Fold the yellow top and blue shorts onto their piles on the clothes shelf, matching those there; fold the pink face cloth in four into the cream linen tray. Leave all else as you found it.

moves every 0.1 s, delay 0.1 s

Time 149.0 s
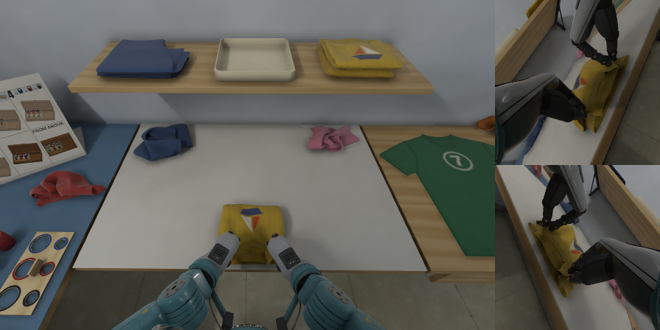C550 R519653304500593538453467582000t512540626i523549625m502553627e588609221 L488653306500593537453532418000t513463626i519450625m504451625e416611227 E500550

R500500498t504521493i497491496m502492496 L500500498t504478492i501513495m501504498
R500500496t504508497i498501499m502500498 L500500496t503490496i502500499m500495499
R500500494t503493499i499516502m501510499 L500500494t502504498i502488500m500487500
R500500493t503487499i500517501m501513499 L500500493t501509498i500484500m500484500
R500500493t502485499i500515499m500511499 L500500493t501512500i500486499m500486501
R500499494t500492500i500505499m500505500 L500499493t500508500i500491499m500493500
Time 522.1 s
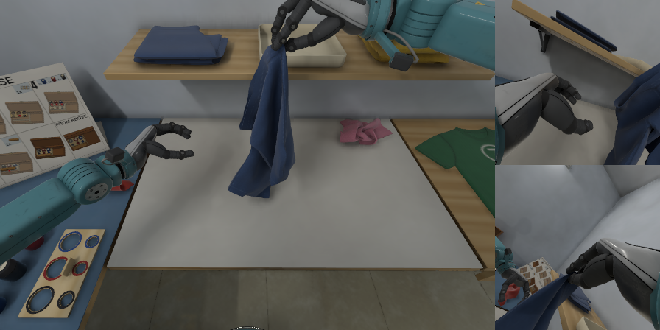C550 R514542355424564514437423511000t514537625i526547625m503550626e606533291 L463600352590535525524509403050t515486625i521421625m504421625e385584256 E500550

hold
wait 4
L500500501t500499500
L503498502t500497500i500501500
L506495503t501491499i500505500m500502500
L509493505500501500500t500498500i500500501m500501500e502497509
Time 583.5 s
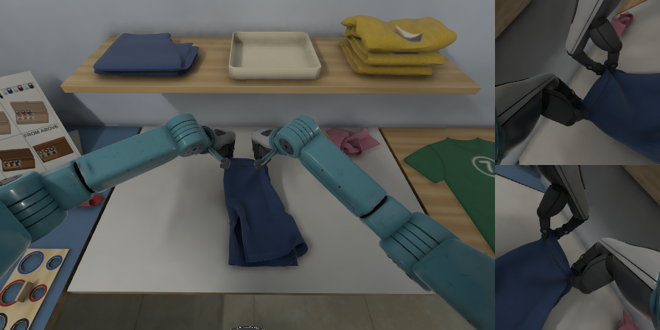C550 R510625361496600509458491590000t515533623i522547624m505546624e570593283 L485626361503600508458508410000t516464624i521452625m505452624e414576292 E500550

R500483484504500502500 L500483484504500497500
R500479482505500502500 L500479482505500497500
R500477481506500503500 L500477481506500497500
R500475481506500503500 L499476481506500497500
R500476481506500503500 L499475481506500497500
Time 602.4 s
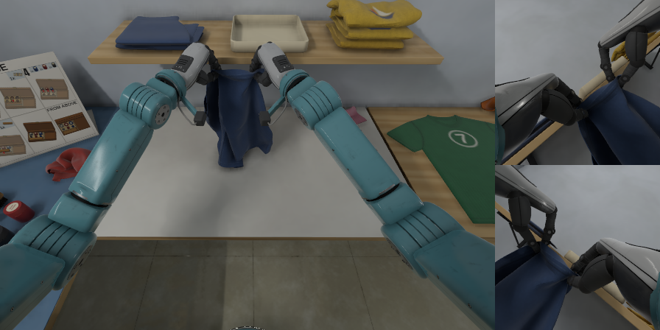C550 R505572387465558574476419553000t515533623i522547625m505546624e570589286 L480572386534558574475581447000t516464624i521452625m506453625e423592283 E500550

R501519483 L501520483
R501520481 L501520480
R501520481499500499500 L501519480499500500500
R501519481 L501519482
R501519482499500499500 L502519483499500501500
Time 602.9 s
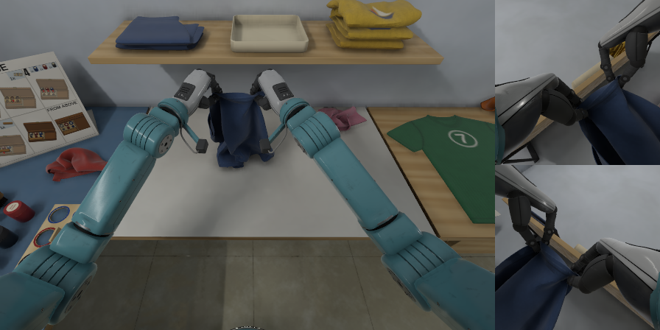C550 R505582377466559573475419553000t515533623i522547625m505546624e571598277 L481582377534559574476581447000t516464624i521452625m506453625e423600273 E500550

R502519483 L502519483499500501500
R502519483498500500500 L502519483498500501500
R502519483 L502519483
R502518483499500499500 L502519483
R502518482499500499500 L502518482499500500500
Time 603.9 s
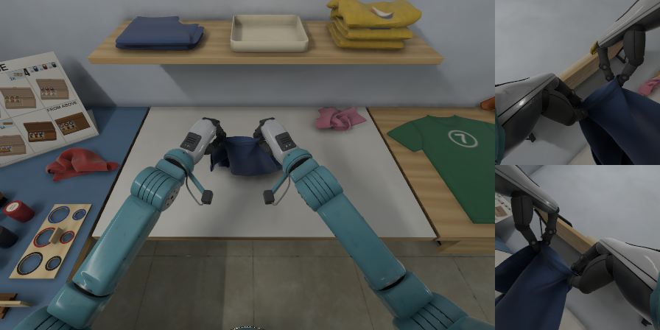C550 R508602359467562571474422556000t515533623i522547625m505546624e573609257 L483602359533562571474579444000t516464624i521452625m506453625e425610253 E500550

R500504496
hold
hold
hold
hold
hold
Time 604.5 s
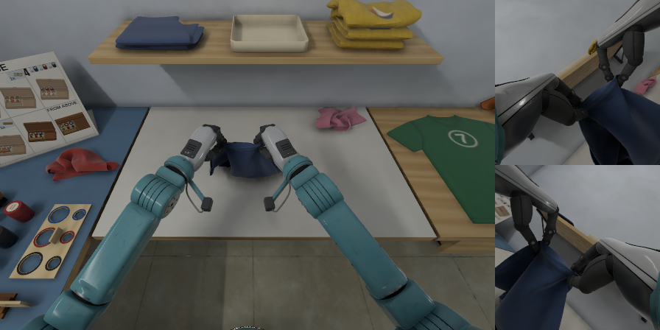C550 R508603357467563571474422557000t515533623i522547625m505546624e573610254 L483604357533563571474578443000t516464624i521452625m506453625e424611250 E500550

R501508492 L501507493
R502515485499500499500 L502514486499500500500
R503518481 L503518481499500501500
R503517482499500500500 L503518482499500501500
R503518483499500500500 L503519482
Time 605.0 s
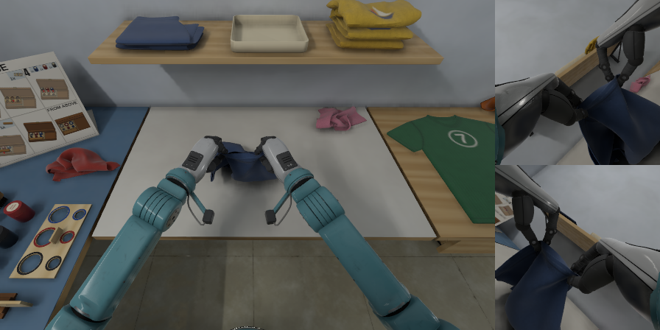C550 R509609351468564570473423558000t515533623i522547625m505546624e573612248 L484609351533564570473577442000t516464624i521452625m506453625e425612245 E500550

R503518483499500499500 L503518482499500500500
R503518482499500499500 L503518482498500501500
R503518481 L504517482
R503518482499500500500 L504517482
R503517482498500499500 L503517482499500500500
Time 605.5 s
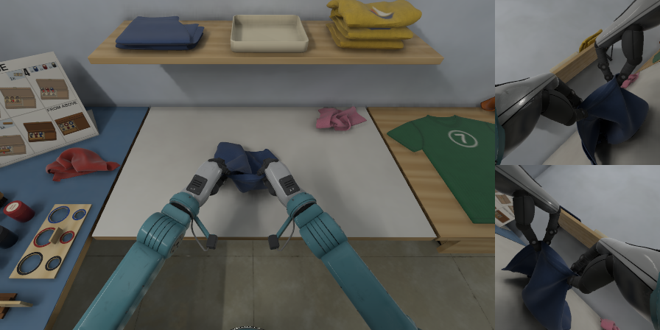C550 R510619342468565569473424559000t515533623i522547625m505546624e573614236 L486619342532565569472576441000t516464624i521452625m506453625e427614234 E500550

R503517482 L503517482
R503517481 L504517482498500501500
R503517481499500500500 L504517481
R504517481 L504517481
R504517481498500499500 L503517481499500500500
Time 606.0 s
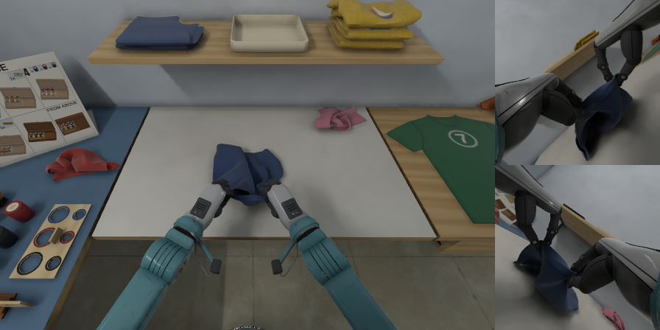C550 R512628332468567567472426561000t515533623i522547625m505546624e572614225 L488628332531567567472574439000t516464624i521452625m506453625e430614223 E500550

R504516481 L504516481
R504514482 L504515482499500501500
R504514483499500499500 L504514483499500501500
R503513484 L503513484
R503512484499500500500 L503512484499500500500
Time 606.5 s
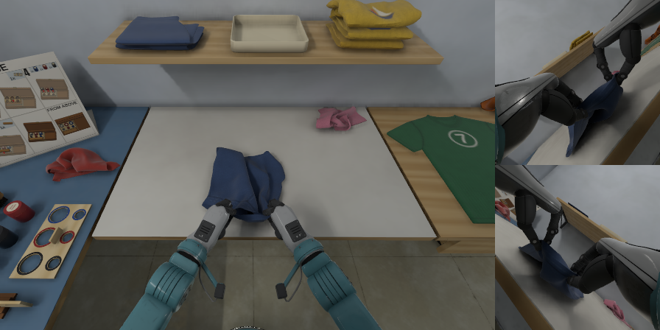C550 R514635323469568566471427562000t515533623i522547625m505546624e571612215 L489635323531568566471573438000t516464624i521452625m506453625e433613214 E500550

R503511485499500500500 L503511485
R503510486 L503510486499500501500
R503509487 L503509487
R503508488499500500500 L503507488499500500500
R503507489 L503507489499500500500
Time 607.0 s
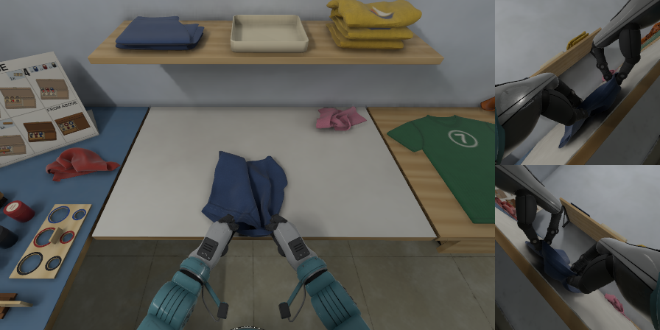C550 R515641315469569565471428563000t515533623i522547625m505546624e570610207 L491641315530570565471572437000t516464624i521452625m506453625e436611207 E500550

R503505490499500499500t503522492 L503506490
R502505491 L503505491499500500500
R502504492 L502504492
R502504493499500500500 L502503493
R501503494 L501503495499500501500
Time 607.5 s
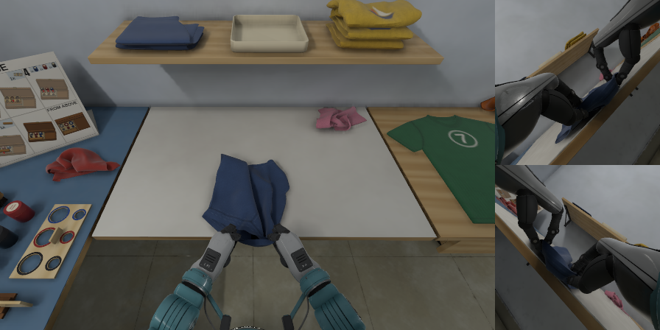C550 R517644310470570564470429564000t515533623i522547625m505546624e570609203 L492644310530570565471571436000t516464624i521452625m506453625e438609203 E500550

L501502497
hold
hold
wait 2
L500503500t501480492i498513494m499504497
L499507499501501499500t500492497i499500499m499493500
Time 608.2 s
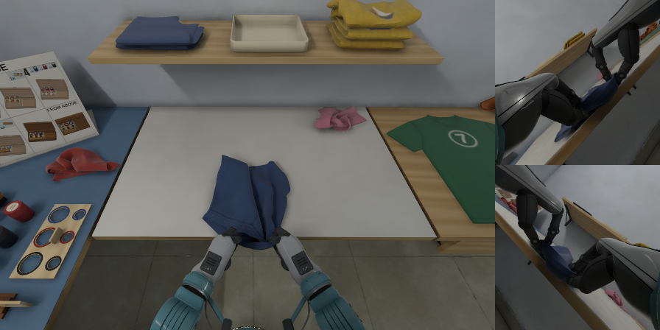C550 R517644309470571564470429564000t515533623i522547625m505546624e570608201 L493645309529571564470570435000t516464624i521452625m506453625e438609202 E500550

L498508496t499507500i500485501m499483501
L496506494500502500500t499512500i500481501m499479501
L494503490499503501500t500515501i500480500
L491500487498504501500t500508500i500490499
L489498484498504501500t500503500i500497499
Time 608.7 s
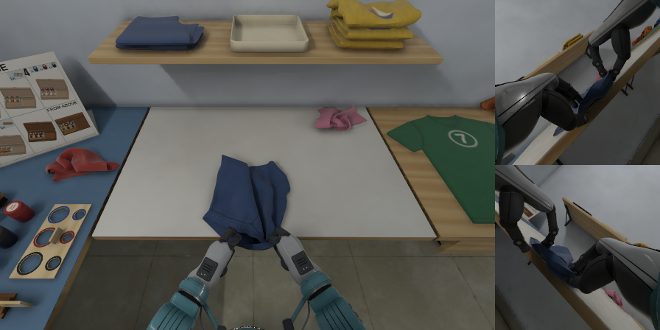C550 R517644309470571564470429564000t515533623i522547625m505546624e570608201 L491647305532571563468570436029t515475624i521431626m504432625e435609201 E500550

L488497484497504501500i500501500
L489495490497505502500
L490494496496506503500
L490493501496507504500
L490492503495508504500
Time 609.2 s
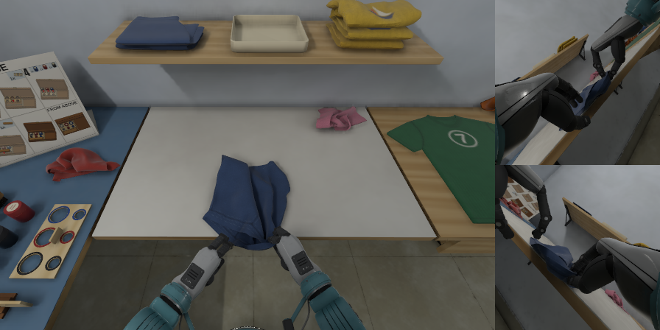C550 R517644309470571564470429564000t515533623i522547625m505546624e570608201 L485645300534576555460565436031t515476624i521431625m504431625e421606201 E500550

L490490505495509504500
L490488505495509505500
L491488506495509505500
L492488507495509505500
L492488508494509505500
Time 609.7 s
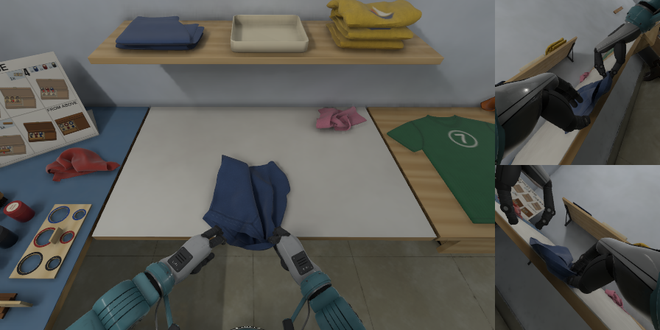C550 R517644309470571564470429564000t515533623i522547625m505546624e570608201 L480640302535583543444555438031t515476624i521431625m504431625e400602215 E500550

L492489508494509505500
L493490508495509504500
L494491508495509504500
L495492509494509505500
L495495509494509505500
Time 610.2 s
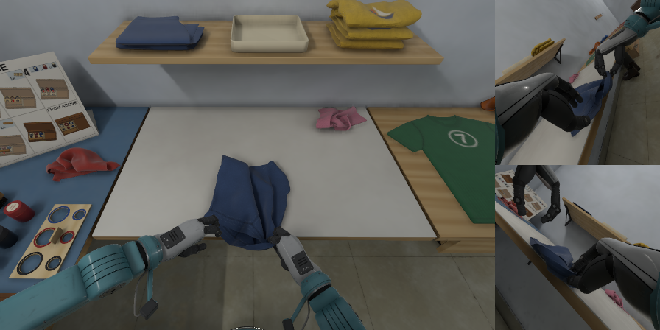C550 R517644309470571564470429564000t515533623i522547625m505546624e570608201 L477635305533589530432545443031t515476624i521431625m504431625e386592236 E500550

R501500500 L496497510495510505500
L496499510497510505500
L496499512497510505500
L497500513497510506500
L498500514498510506500
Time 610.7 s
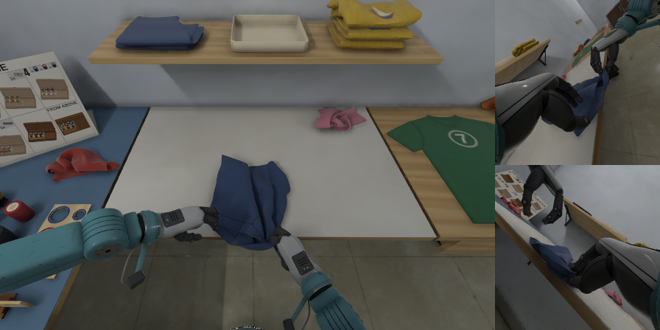C550 R517644309470571564470429564000t515533623i522547625m505546624e570608201 L474634310529594518419534453031t515476624i521431625m504431625e381580254 E500550

L498500515498510505500
L498500516497509505500
L498500516497509506500
L499500515498509505500
L500500515498509505500
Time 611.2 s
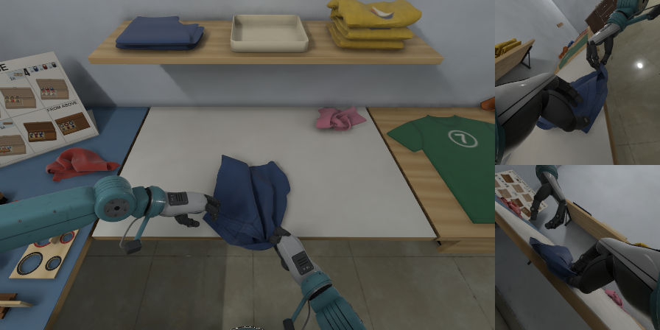C550 R517644309470571564470429564000t515533623i522547625m505546624e570608201 L473634318520598509408522468031t515476624i521431625m504431625e383573268 E500550

L499501514498509505500
L499501512498508505500e510496516
L500501510498507504500e510496514
L500502509499506503500
L500505508499506503500
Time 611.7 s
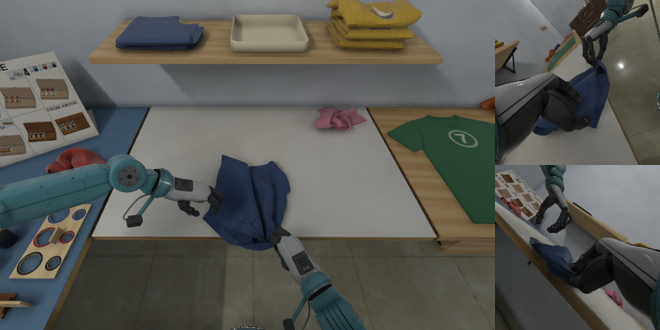C550 R517644309470571564470429564000t515533623i522547625m505546624e570608201 L472635325513599503403514482031t515476624i521431625m504431625e389571277 E500550

L500509506499505503500
L500512505500504503500
L500513504500504503500
L500512504500503502500
L500510503500502502500
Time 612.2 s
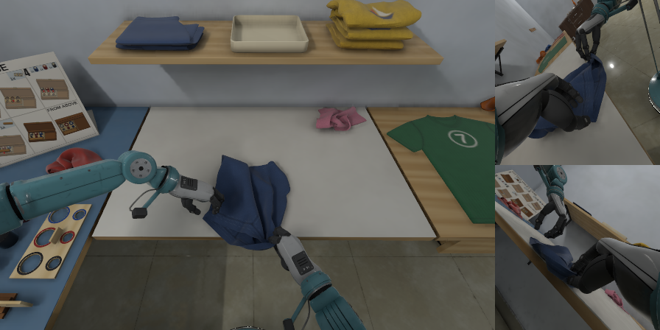C550 R517644309470571564470429564000t515533623i522547625m505546624e570608201 L472640328508600501401508490031t515476624i521431625m504431625e394573281 E500550

L500506502500501501500
hold
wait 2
L500501500
L500503501
L500506501
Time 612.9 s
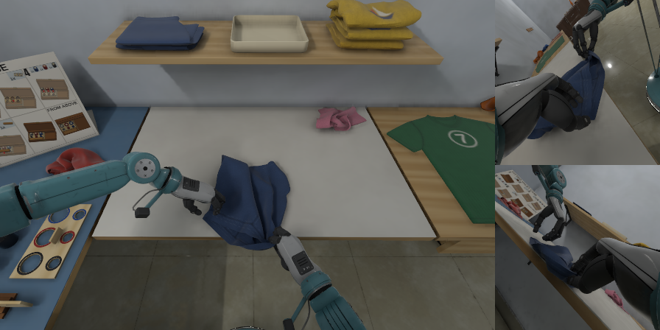C550 R517644309470571564470429564000t515533623i522547625m505546624e570608201 L472643328507600501401507491031t515476624i521431625m504431625e396574282 E500550

L500507501
L500507501
L501507502
L501506501
L500505501
